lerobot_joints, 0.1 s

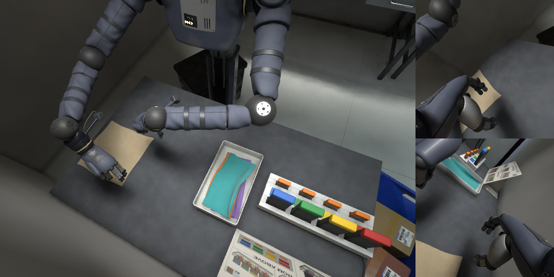R joints 53 28 -48 66 -101 68 122, 637 -149 147, 11 -2 -99, 23 97 0, 56, tips 15 11 124, 24 82 125, 6 82 125, -10 40 65, -22 39 60. L joints 60 14 -78 86 85 -64 -43, 438 -95 148, -1 0 -100, 28 96 -1, 62, tips 15 -8 124, 24 -85 125, 6 -85 125, -10 -40 66, -21 -39 59. Torso joints 797. Base. Camera 763 309 891, -43 -22 -88, -36 93 -6
{"right_j1.pos": 53.1, "right_j2.pos": 27.6, "right_j3.pos": -48.2, "right_j4.pos": 66.2, "right_j5.pos": -101.4, "right_j6.pos": 67.8, "right_j7.pos": 121.6, "right_grip.pos": 58, "right_thumb_x.pos": 15.3, "right_thumb_y.pos": 10.9, "right_thumb_z.pos": 124.1, "right_index_x.pos": 24.0, "right_index_y.pos": 82.0, "right_index_z.pos": 125.1, "right_middle_x.pos": 6.4, "right_middle_y.pos": 82.1, "right_middle_z.pos": 125.4, "right_ring_x.pos": -9.6, "right_ring_y.pos": 40.4, "right_ring_z.pos": 65.4, "right_little_x.pos": -21.5, "right_little_y.pos": 38.7, "right_little_z.pos": 59.7, "left_j1.pos": 60.1, "left_j2.pos": 13.8, "left_j3.pos": -77.5, "left_j4.pos": 86.5, "left_j5.pos": 85.3, "left_j6.pos": -63.5, "left_j7.pos": -42.7, "left_grip.pos": 65, "left_thumb_x.pos": 15.1, "left_thumb_y.pos": -8.0, "left_thumb_z.pos": 124.3, "left_index_x.pos": 23.9, "left_index_y.pos": -85.1, "left_index_z.pos": 125.2, "left_middle_x.pos": 6.2, "left_middle_y.pos": -85.2, "left_middle_z.pos": 125.3, "left_ring_x.pos": -9.9, "left_ring_y.pos": -40.0, "left_ring_z.pos": 66.3, "left_little_x.pos": -21.5, "left_little_y.pos": -38.7, "left_little_z.pos": 59.5, "t1.pos": 796.9, "forward.pos": 0.0, "left.pos": 0.0, "turn_left.pos": 0.0}

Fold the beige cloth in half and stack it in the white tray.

{"right_j1.pos": 54.3, "right_j2.pos": 29.1, "right_j3.pos": -46.9, "right_j4.pos": 60.7, "right_j5.pos": -97.0, "right_j6.pos": 71.6, "right_j7.pos": 114.0, "right_grip.pos": 59, "right_thumb_x.pos": 15.3, "right_thumb_y.pos": 10.9, "right_thumb_z.pos": 124.2, "right_index_x.pos": 24.0, "right_index_y.pos": 82.2, "right_index_z.pos": 125.1, "right_middle_x.pos": 6.3, "right_middle_y.pos": 82.0, "right_middle_z.pos": 125.4, "right_ring_x.pos": -9.6, "right_ring_y.pos": 40.4, "right_ring_z.pos": 65.6, "right_little_x.pos": -21.1, "right_little_y.pos": 38.8, "right_little_z.pos": 59.2, "left_j1.pos": 60.0, "left_j2.pos": 7.1, "left_j3.pos": -78.5, "left_j4.pos": 81.9, "left_j5.pos": 81.4, "left_j6.pos": -61.3, "left_j7.pos": -38.0, "left_grip.pos": 65, "left_thumb_x.pos": 15.1, "left_thumb_y.pos": -8.1, "left_thumb_z.pos": 124.3, "left_index_x.pos": 23.8, "left_index_y.pos": -85.3, "left_index_z.pos": 125.2, "left_middle_x.pos": 6.1, "left_middle_y.pos": -84.7, "left_middle_z.pos": 125.2, "left_ring_x.pos": -10.0, "left_ring_y.pos": -40.1, "left_ring_z.pos": 65.7, "left_little_x.pos": -21.3, "left_little_y.pos": -38.7, "left_little_z.pos": 59.6, "t1.pos": 796.9, "forward.pos": 0.0, "left.pos": 0.0, "turn_left.pos": 0.0}
